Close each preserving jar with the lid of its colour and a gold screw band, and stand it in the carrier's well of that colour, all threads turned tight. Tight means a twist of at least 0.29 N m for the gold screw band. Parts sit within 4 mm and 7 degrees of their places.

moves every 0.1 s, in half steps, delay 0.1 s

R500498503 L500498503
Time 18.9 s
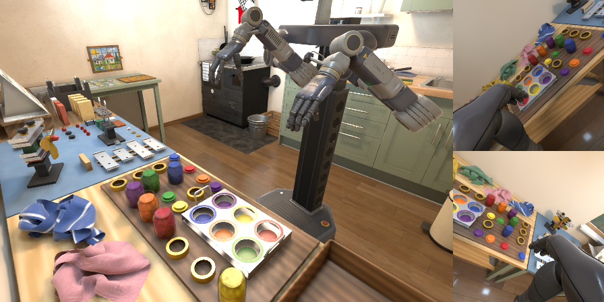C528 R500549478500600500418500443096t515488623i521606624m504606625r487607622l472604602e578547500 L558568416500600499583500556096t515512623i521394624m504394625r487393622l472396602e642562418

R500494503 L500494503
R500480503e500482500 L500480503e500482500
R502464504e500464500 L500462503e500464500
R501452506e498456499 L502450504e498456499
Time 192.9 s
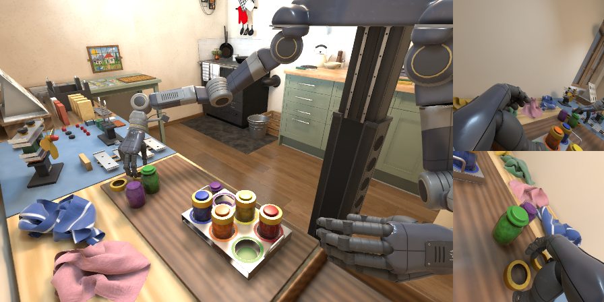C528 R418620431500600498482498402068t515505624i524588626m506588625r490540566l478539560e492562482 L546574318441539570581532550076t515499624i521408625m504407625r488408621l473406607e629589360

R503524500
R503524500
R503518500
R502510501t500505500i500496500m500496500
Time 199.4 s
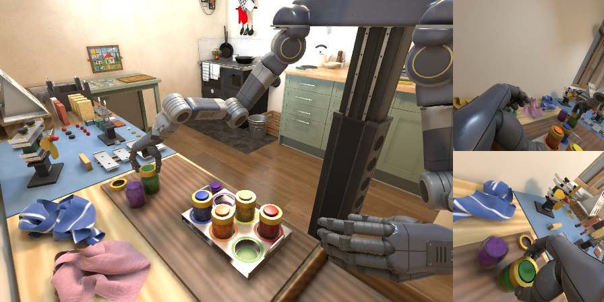C528 R433607412499600500403498524050t515514624i524578625m507579625r490543556l478542551e504579467 L546574318441539570580532550076t515499624i521408625m504407625r488408621l473406607e629589359

R499506502502556501500
R500506503503520500500t504537490m499483496
hold
R500506503500502500500
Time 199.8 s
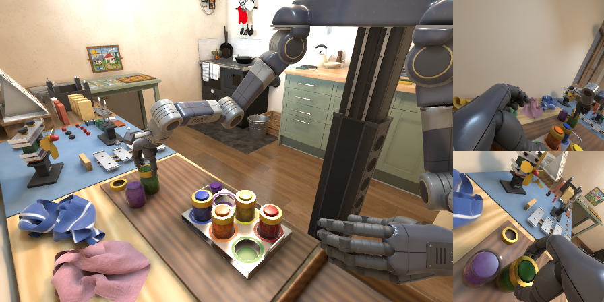C528 R433607411499600501422498562050t516514624i524578625m506578625r490543556l478542551e500575456 L546574318441539571580532550076t515499624i521408625m504407625r488408621l473406607e629589359

hold
hold
R502494504
R502478504
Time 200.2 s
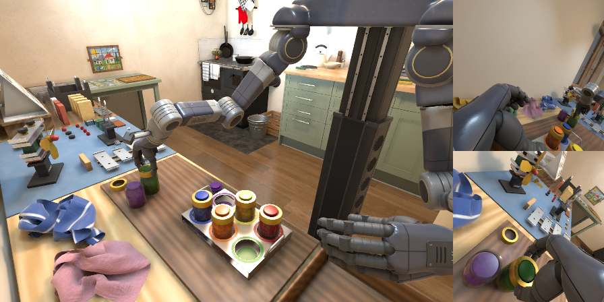C528 R433607411499600501422498563050t516514624i524578625m506578625r490543556l478542551e500575456 L546574318441539571580532550076t515499624i521408625m504407625r488408621l473406607e629589359

R500452503e482482500
R503430500499496502500
R511416496500486500500t501537490
R521410487500472500500
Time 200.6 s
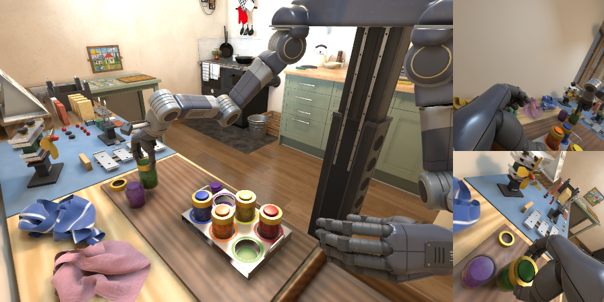C528 R433599411499600501421498562050t517514624i524578625m506578626r490543556l478542551e497572457 L546574318441539571581532550076t515499624i521408625m504407625r488408621l473406607e629589360

R535408477500452500500
R548414467500434500500e488488521
R557428462500422500500e490492525
R561444460500418500500e497498523
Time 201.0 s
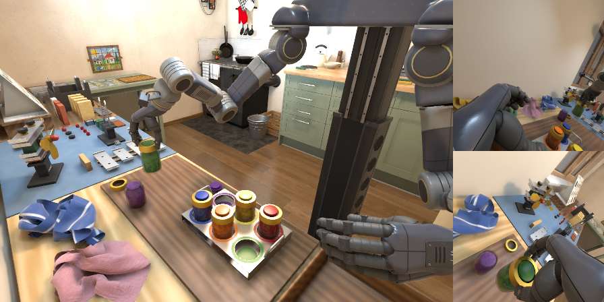C528 R442578405498600501403498524050t516514624i524578625m506578626r490543556l478542551e494569461 L546574318441539571581532550076t515499624i521408625m504407625r488408621l473406607e629589360

R561466457498416499500e504504524
R561484457498414499500e509510523
R560494459500414500500e509512520
R560496459500416500500e507508516
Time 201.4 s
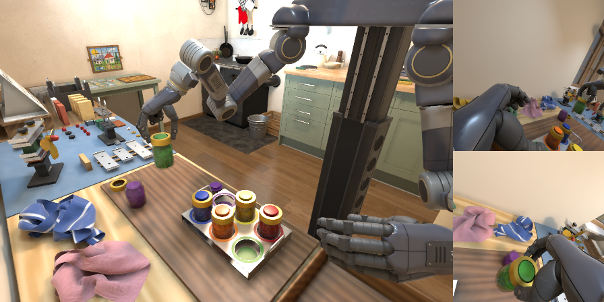C528 R455572395498600500408498460050t516514624i524578625m506578626r490543556l478542551e495571466 L546574318441539571581532550076t515499624i521408625m504407625r488408621l473406607e629589360

R561498457498416499500e504502511
R561498457498416499500e498498506
R560498459497416497500e496496499
R561498460496414499500e492494494
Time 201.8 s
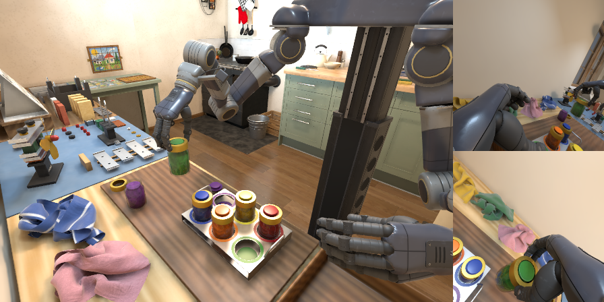C528 R467572387498600499444498417050t516514624i524578625m506578626r490543556l478542551e496571467 L546574318441539571581532550076t515499624i521408625m504407625r488408621l473406607e629589360

R562498463492414501500t501536490m501483495e494494492
R562498468489416504500e496496489
R562498471486416507500e497496485
R564500472484416510500e495496481
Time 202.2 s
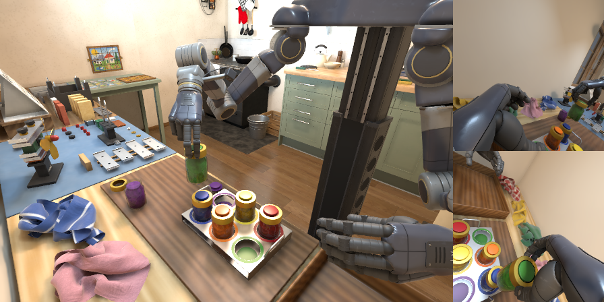C528 R482572378498600492515492401050t514514624i524578625m507579626r490543556l478542551e494569464 L546574318441539571581532550076t515499624i521408625m504407625r488408621l473406607e629589360

R564502475481416513500e493494476
R565502478482416516500 L500500503
R563502479482418519500 L494502511
R563502477483418524500 L483506524
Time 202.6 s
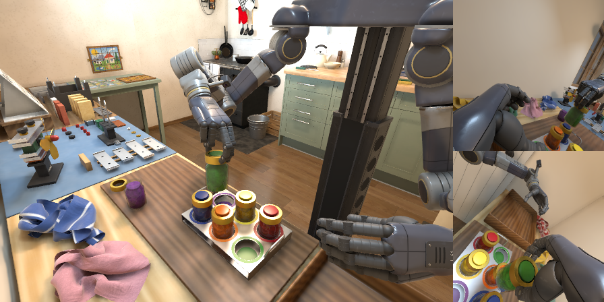C528 R495572372497598479566486426050t514514624i524578625m507579626r490543556l478542551e493568460 L546574318441539570580532550076t515499624i521408625m504407625r488408621l473406607e629590360

R563504477484418529500 L468512546
R559504479486420530500 L452518562
R548502485487420531500t504536491e484460450 L442522574
R536502491491422534500e482454449 L436524582
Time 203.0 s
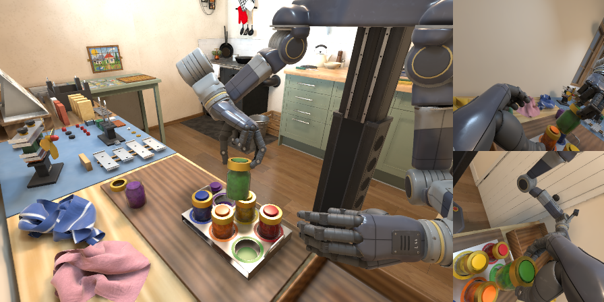C528 R509574365495593464599501489050t514514624i524578625m507579626r490543556l478542551e490561447 L537578328441539571580532550076t515499624i521408625m504407625r488408621l473406607e621593371

R521500496495422535500e480444452 L434524583
R510500503499422536500e466416462 L434524583500502500500
R505498504504424537500e463390467 L434524583
R500496503505426535500e476390460 L436526582t500495500i500505500m500504500r500505500l500501501
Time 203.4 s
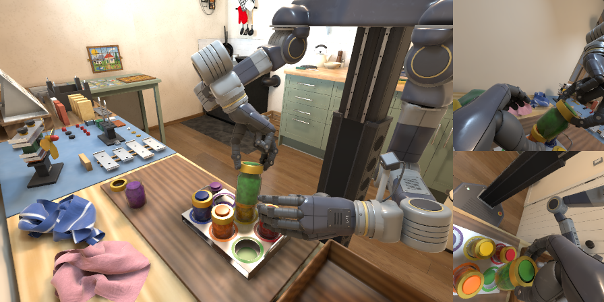C528 R513574364494591458585527546050t515514624i524578625m507579626r490543556l478542551e483543438 L522584346441539571581532549076t515499624i521408625m504407625r488408621l473406607e611594388

R500496503505432532500e489402463 L441524576498500499500t500487500i500513500m500512500r500513500l500509502
R503496503504440529500e498418467 L450520568t500487500i500513500m500512500l500510502
R502496501504456521500e503438474 L465514549t500488500i500513500m500512500r500512500l500512501
R502496501503474513500 L477508531t500490500i500512500m500512500r500499500
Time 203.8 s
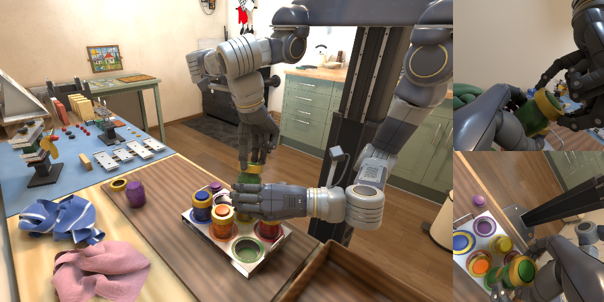C528 R513574364493591459549539578050t515514624i524578625m507579626r490543556l478542551e482528432 L510589361442539571581531549056t515489624i521419625m504417625r488417621l473415610e607592397

R502498501501488506500 L490504515t500491500i500512500m500512500l499493498
Lt500491500i500512500m500512500l499489498
Lt500491500i500499500m500511500
R502496501 Lt500503500m500506500
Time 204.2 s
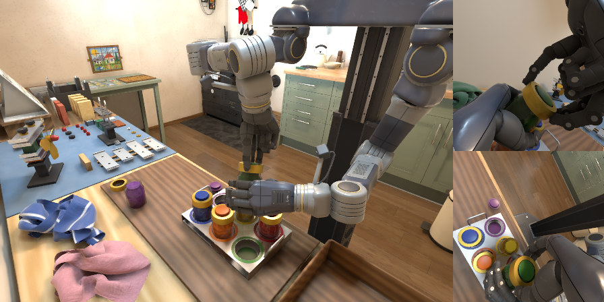C528 R513574364493591459536540584050t515514624i524579625m507579626r490543556l478542551e483524430 L507590365442539571581531549033t515479624i521431625m504431626r488417621l472413609e607591399

Lt500496499i500505499m500501499r500501500l500502500
Lt502485496i500515497m500502498r500502500
Lt503471491i500521495m500505497r500504500l500504501
Lt503469489i499519494m500506497r500504500l500503501
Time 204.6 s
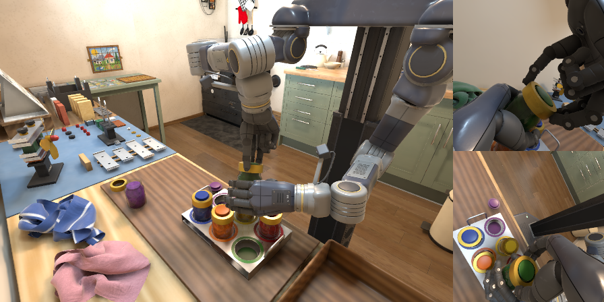C528 R513574364493591459536540584050t515514624i524579626m507579626r490543556l478542551e483524430 L507590365442539571581531549025t515475623i521434625m504437624r488418621l472413609e607591399

Lt502473491r500504500
Lt502478493i499516496r500504500
Lr500504500
Lr500504500
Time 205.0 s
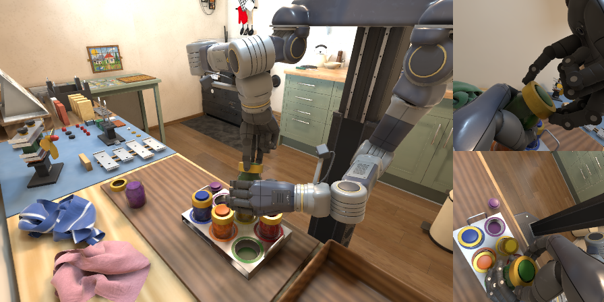C528 R513574364493591459536541584050t515514624i524579626m507579626r490543556l478542551e483524430 L507590365442539571581531549016t515469621i521435624m504442622r488423621l472415610e607591399

Lr500504500
hold
Lr500504499
hold
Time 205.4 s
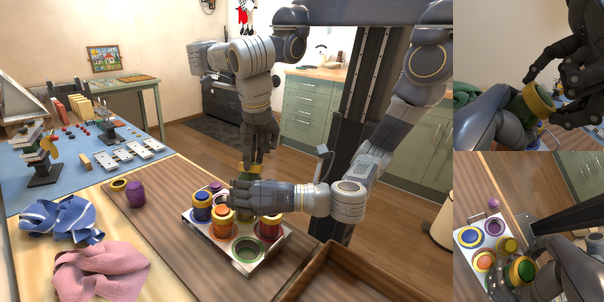C528 R513574364493591459536541584050t515514624i524579626m507579626r490543556l478542551e483524430 L507590365442539571581531549016t515470621i521435624m504442622r488428621l472415610e607591399

R502498501498510496500 Lm500501500r500504500
R502498501497530487500e492510519
R500498503495552475500
R500498503492572465500e484540551 Lm500502499r500503500
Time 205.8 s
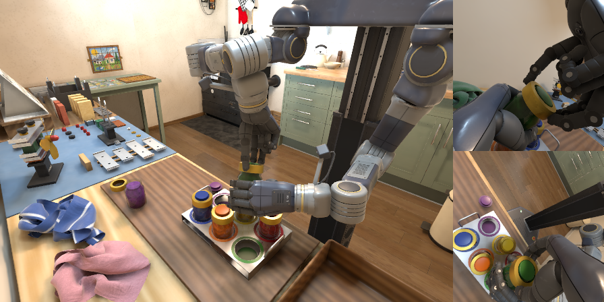C528 R513574364493591458558538572050t514514624i524579626m507579626r490543556l478542551e481527434 L507590364442539571581531549016t515470621i521435624m504442622r488431621l472415610e607591399

R500498503492586460500t505536490
R502498504493590458500e489558576 Lr500503499
R503498503491590457500
R503498503490590458500e505566589 Lt504478494r500503500
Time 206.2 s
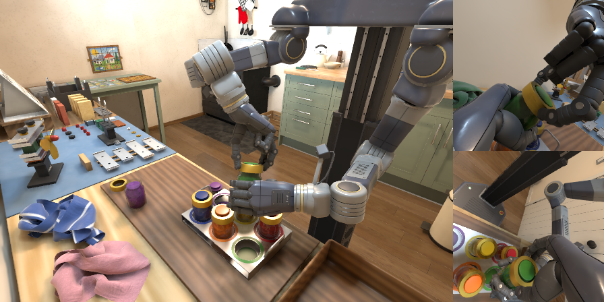C528 R513574364493590458597515516050t515514624i524579626m507579626r490543556l478542551e479540451 L507590365442539571581531549016t515470621i521435624m504443621r488434620l472415610e607591399

R503498503490588458500
R503498503491588457500e523562586
R503498500491590457500
R503500500490590458500e536556576 Lt503477493r500503499
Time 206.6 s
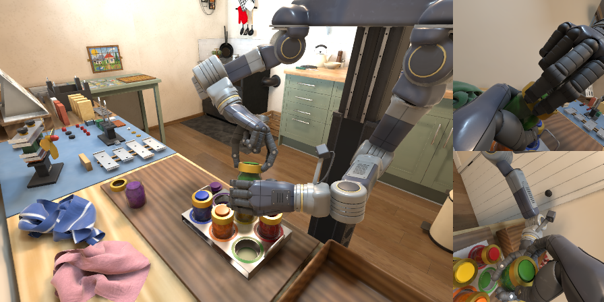C528 R513574364492590457585483450050t515514624i524579626m507579626r490543556l478542551e483553469 L507590365442539571581531549017t515471622i521435624m504443621r488435621l472415610e607591399

R503500503490588458500
R504498501492584460500
R506498499490580461500e570582519
R506498499490580461500
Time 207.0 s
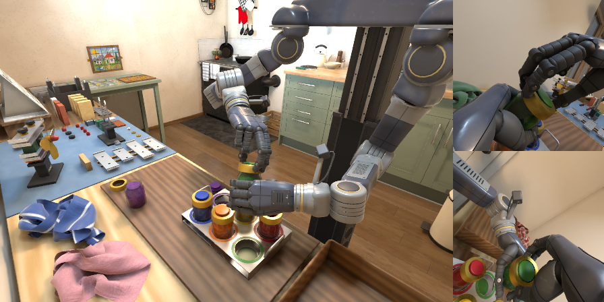C528 R513575364492589456530460414050t515514624i524579626m507579626r490543556l478542551e495568480 L507590365442539571581531549017t515471622i521435624m504443621r488436621l472415610e607591399

R503498500492582460500 L503498500
R503498500492584460500t506536490i497482496
R503498500493586461500
R503500500493586461500
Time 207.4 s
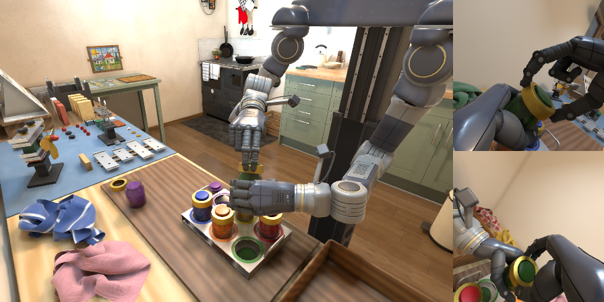C528 R513574364491589455461456419050t516514624i524578625m507579626r490543556l478542551e521588470 L507590365442539571581531549017t515471622i521435624m504443621r488436621l472415610e607591399

R502500501493584461500e518510427
R502500501494574467500
R502498501494558472500
R502496501497534485500
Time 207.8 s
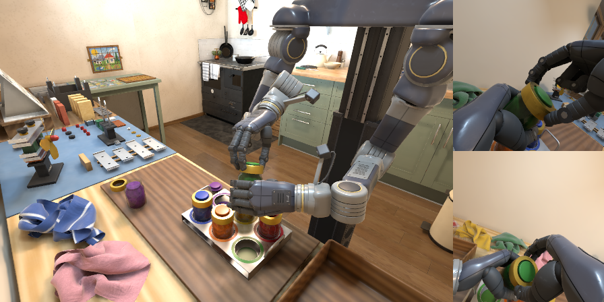C528 R513575364490589456419467452050t516514624i524579625m507579626r490543556l478542551e523589459 L507590364442539571581531549017t515471622i521435624m504443621r488436621l472415610e607591399

R504496501
R504496501500502500500 Lt503478494i499515496m501502499r500503499
hold
R502500501t503529493i498485497m499486496
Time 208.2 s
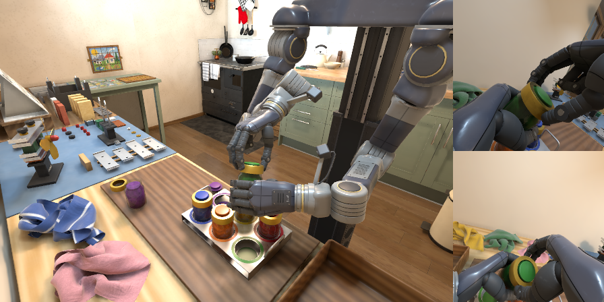C528 R513575364489589456413470461050t516514624i524578625m507579626r490543556l478542551e522588454 L507590364442539571581531549017t516471622i521435624m504443621r488436621l472415610e607591399

R502500501501502498500t501511499i499494500m500494499
R502498501501504498500t500499500i500501500m500501500
Rt500498500i500502500m501502500
Rt501498500i500504500m501504500
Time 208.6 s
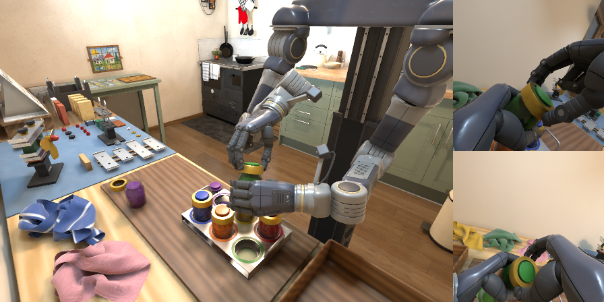C528 R513575364489590457412471462054t515511624i524580626m507580626r490543556l478542551e521588453 L507590364442539571581531549016t515471622i521436624m505444621r488436620l472415610e607591399

R503500503501500498500t501497500i500504500m500504500
R502500501501498498500t500492500i500508500m500508500r500498504l500499501
R502500501501488506500t500495500i500504500m499505500r500499504l501498505
R502498501503476513500t499498500r500497504l500498504
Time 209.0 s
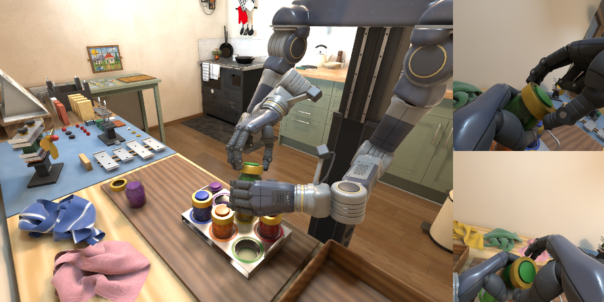C528 R513575364490590457414470458067t516505625i524587626m507587626r490541559l478541552e522588454 L507590365442539571581531549016t515471622i521436624m505444621r488436620l472415610e607591399

R503500503506454521500r500499505l501498506e511508553
R502500501506434531500m500499500r500499505
R502500501506420536500t500501500l501500504e500500572
R503498500507412542500t500501500l500500502
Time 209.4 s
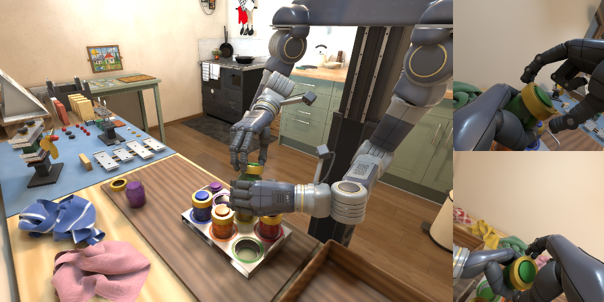C528 R513575364491590457450459424066t515506625i524587626m506587626r490540564l479539558e523589467 L507590365442539571581531549016t515471622i521436624m505444621r488436620l472415610e607591399

R500498500507410542500r500500502
R500500500507414539500
R502500501508416538500
R503500503508416538500
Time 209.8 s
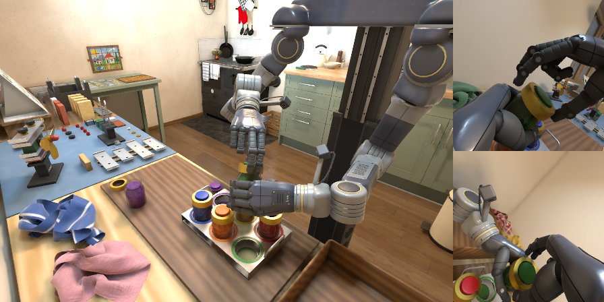C528 R513575363491590456511457410065t515507624i524587626m506587626r490540566l478539559e507579476 L507590365442539571581531549016t515471622i521436624m505444621r488436620l472415610e607591399

R502500501510414539500
R501498498508410540500e429414460
R504494498507408542500 Li499514497r501504499
R506496499507406542500
